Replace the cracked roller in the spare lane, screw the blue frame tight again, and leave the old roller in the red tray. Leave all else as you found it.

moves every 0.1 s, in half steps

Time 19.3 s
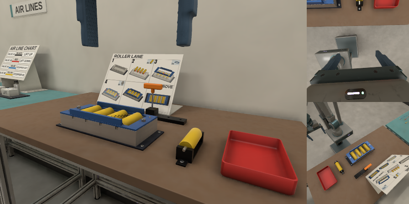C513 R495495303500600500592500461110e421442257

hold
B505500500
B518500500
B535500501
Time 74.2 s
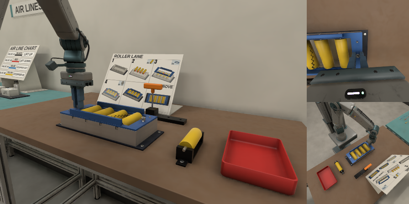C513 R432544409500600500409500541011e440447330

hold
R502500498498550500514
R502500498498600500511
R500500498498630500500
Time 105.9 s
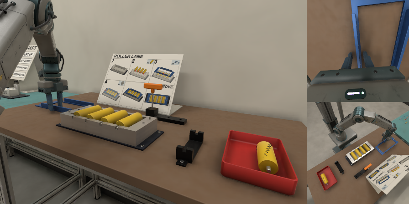C513 R390556443500600500546500589033e424469367

R500500500500500498466
hold
R500500500500500500500
hold
R502496500
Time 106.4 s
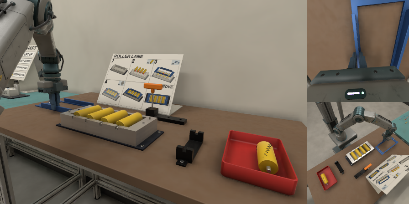C513 R390556443500600500545500589007e423469367

R500482500
R500462500
R500436500
R502414500
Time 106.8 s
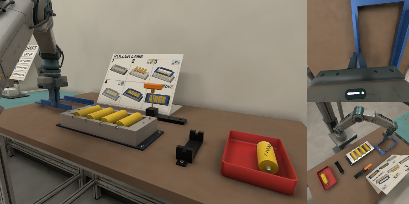C513 R390550443500600499546501589007e424468366

R509404493
R522410482
R546440455
R570472431
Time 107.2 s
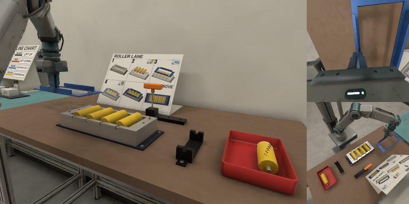C513 R394534439499600500545501589007e426461359

R585492416
R587498417
R585500416
R587500417
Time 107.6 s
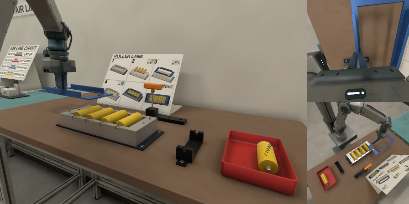C513 R411534423499600500545501589007e433451341

R587500415502500498500
R587500417
R585500416
R587500417
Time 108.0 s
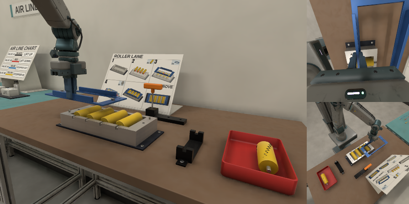C513 R429535406499600500545500589007e433444325

R587500417
R585500416
R583500418
R581500420
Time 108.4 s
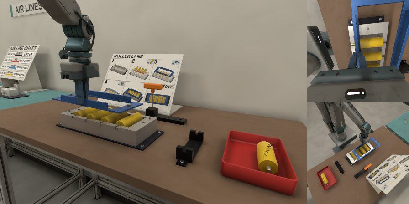C513 R445536389499600500545500589007e431441311

R567500435
R550500452
R526498476
R511498491
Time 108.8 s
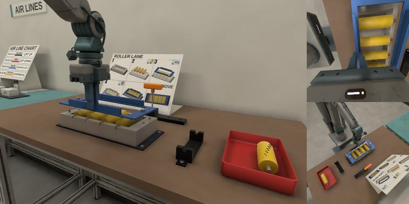C513 R456536379499600500545500589007e428440305

hold
hold
hold
R500510500502498498500
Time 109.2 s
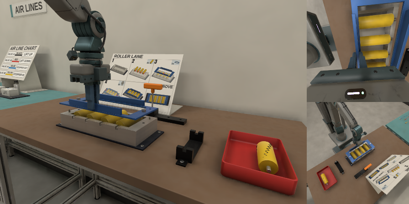C513 R456536379500600500545500589007e428440305

R500524500
R500528500
R500524500
R500520500
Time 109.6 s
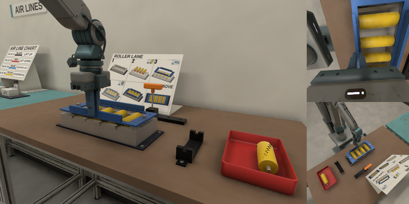C513 R456542379500600500545500590007e430441307

R500518500
R500510500
hold
hold
hold
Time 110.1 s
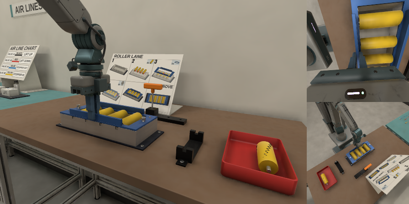C513 R456544379500600500545500590007e431441308

R500500500500500500518
hold
hold
hold
R500496500500496500500
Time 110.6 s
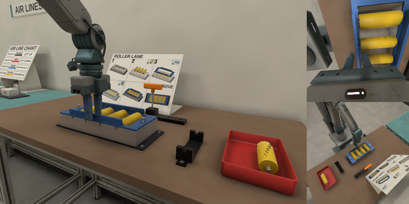C513 R456544379500600500545500590025e431441308

R500476502500482500500
R495454508500464500500
R478454526500452500500
R456468553500446500500
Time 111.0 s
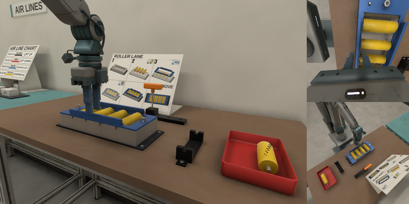C513 R455537381501600500525500597025e429441306

R438490575500444502500
R429500589500444502500
R426506593500446500500
R429506591502450500500
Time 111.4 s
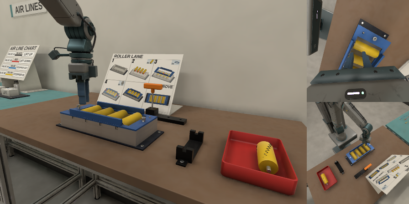C513 R441536397500600500487500599025e433442318

R440506574502460500500
R456504553500470500500
R476502528500484500500
hold
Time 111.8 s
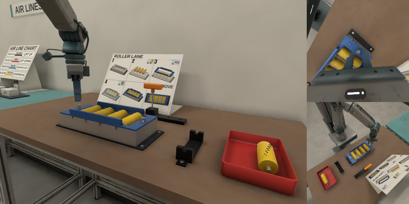C513 R432537409500600499465501594025e435445328

hold
hold
hold
R502506500500466500500
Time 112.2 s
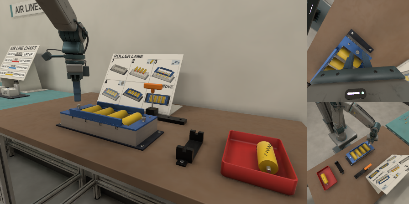C513 R432537409500600500465500594025e435445328

R502512498500432500500
R502518498500412500500
R500520498502412502500
R500524498502424502500
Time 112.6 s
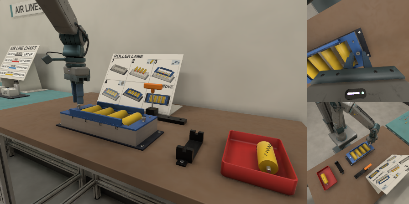C513 R432540409500600500423500564025e437446329

R500526498500442500500
R500518498500468500500
hold
hold
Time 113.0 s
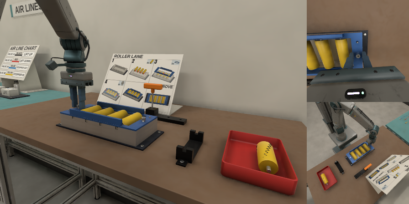C513 R432544408500600500409499541025e439446330

hold
hold
R500500500500500500474
R500500500500504500500
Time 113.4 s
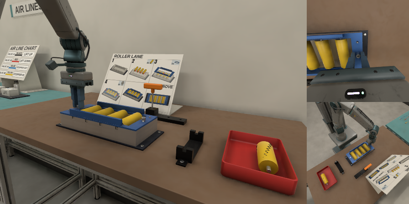C513 R432544408499600500409499541012e439446330

R500500500500520498500
R502500500500544500500
R502500500498578500500
R502500500498606500500
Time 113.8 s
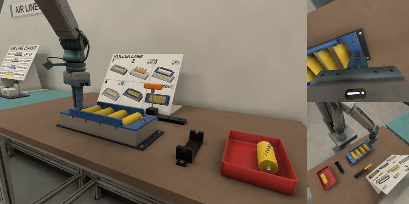C513 R432544408499600500431500572011e438446330

R502500500498622498500
R502500500500626498500
R502500500500626498500
R502500500498626500500
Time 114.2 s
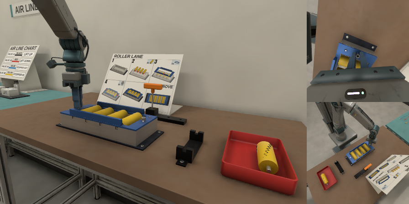C513 R432544409500600501510499600011e435446330

R502500498498626500500
R502500498498626500500
R502500498498626498500
R502500498498626498500
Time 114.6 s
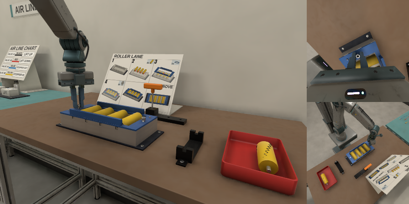C513 R432544409500600500582500557011e433446330

R502500498498626500500
R500500498500626500500
R500500498500626500500
R500500498500626500500
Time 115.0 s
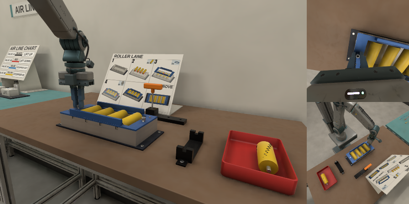C513 R432544409500600500597500474011e430446330

R500500498498626500500
R500500498498624500500
R500500498498624500500
R500500500500626500500
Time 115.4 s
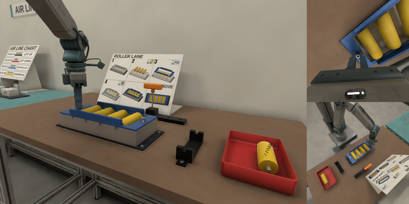C513 R432544409500600500543500410011e428446331

R500500500500626500500
R498500500500626500500
R498500500500626500500
R498500502500626500500
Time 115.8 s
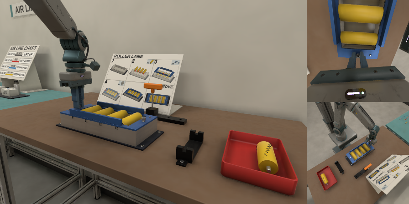C513 R432544409500600500459500409011e426446331

R498502502500626500500
R500502502500618500500
R500502502500578500500
hold
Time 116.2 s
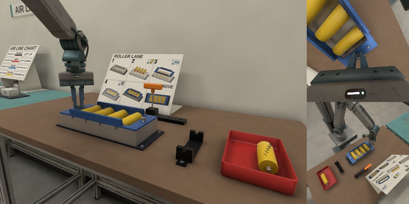C513 R432544408500600500411500454011e424446331

hold
hold
R500500500500500500500
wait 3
R500500502500448500514
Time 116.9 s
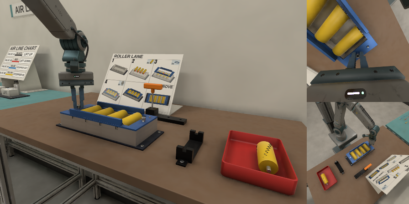C513 R432544408500600500412500453011e424446331

R500500502500398500511
R500500502500372500500
R500500500500372500500
R500500500500370500500
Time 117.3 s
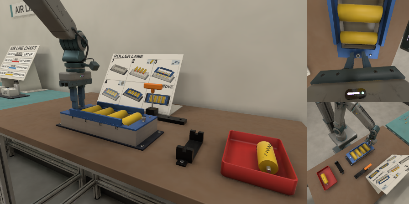C513 R432544409500600500478500402022e426446331

R500500500500370500500
R500500500500370502500
R500500500500370502500
R500500500500370500500
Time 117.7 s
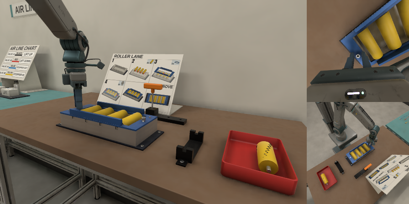C513 R432544409500600500563500422022e428446331

R500500500500370500500
R500498498500370500500
R500500498500370500500
R500500498500370500500
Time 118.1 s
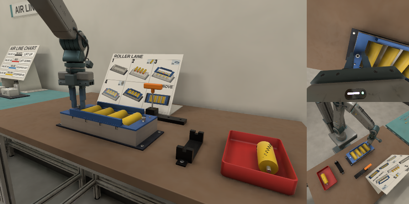C513 R432544408500600500600500500022e431446330

R500500500500370500500
R502498500500370500500
R500498500500370500500
R500500500500370500500
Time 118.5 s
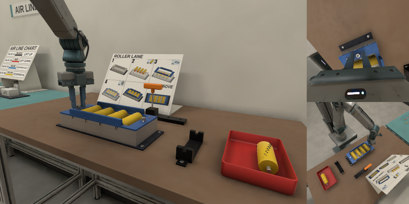C513 R432544409500600500563500578022e433446330

R500500500500370500500
R500500500500370500500
R500498498500370500500
R500500500500370500500
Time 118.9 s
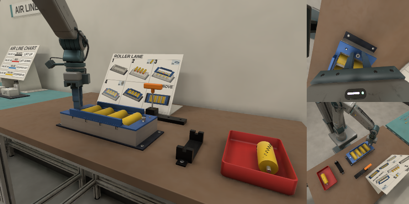C513 R432544408501600500478500598022e436446330

R500500500500370502500
R500500500500370502500
R502500500502378500500
R500500498502418500500
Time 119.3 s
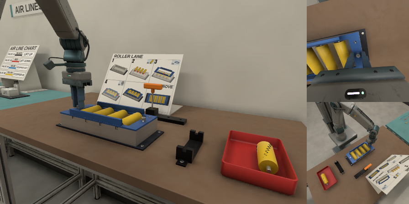C513 R432544409500600500412500547022e439446330

hold
hold
R500500500500500500500
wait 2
R500500500500550500477
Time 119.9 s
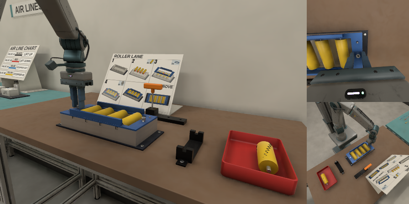C513 R432544408500600500409500542022e439446330

R500500500498600500500
R500498500498628500500
R502498500500630500500
R502498500500630498500
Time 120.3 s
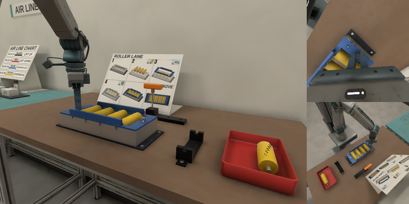C513 R432544409500600500473500596011e437446330

R502498498500630500500
R502498498498630500500
R502498498498632500500
R502498498498630500500
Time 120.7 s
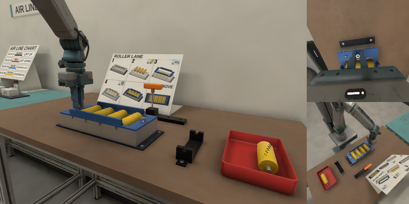C513 R432544409500600500559500581011e434446330

R500498498498630498500
R500498498498630498500
R500498498498630500500
R500498498500630500500
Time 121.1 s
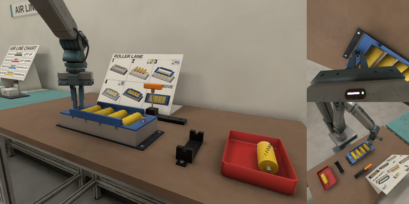C513 R432544409500600500600500505011e431446331

R500498498500630500500
R500498498500630500500
R500498498500630500500
R498498498500630500500
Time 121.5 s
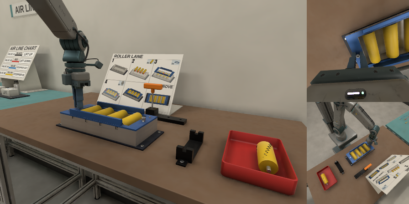C513 R432544409500600500566500425011e429446331

R498498498500630500500
R498498498500630500500
R498498498500630500500
R498498500500630500500
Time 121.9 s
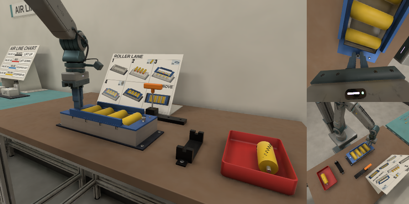C513 R432544409500600500483500401011e427446330

R498498500500630500500
R498498500500630500500
R498498500500622500500
R498498500500580500500
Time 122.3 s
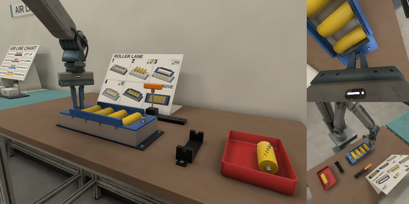C513 R432544408500600500414500448011e425446331

R498498500500534500500
hold
hold
R498498500500450502514
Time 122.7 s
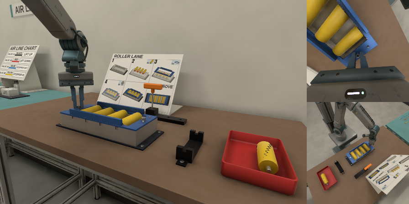C513 R432544408500600500412500453014e424446331

R498498500500400502511
R502498500500372500500
R502500500500370500500
R500500500500370500500
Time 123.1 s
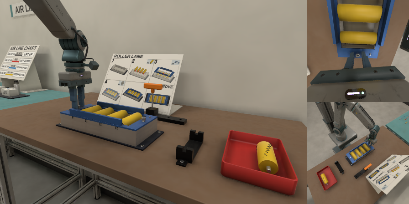C513 R432544409500600500478500402022e426446331

R500500500500370502500
R500500500500370500500
R502500500500370500500
R500500500500368500500
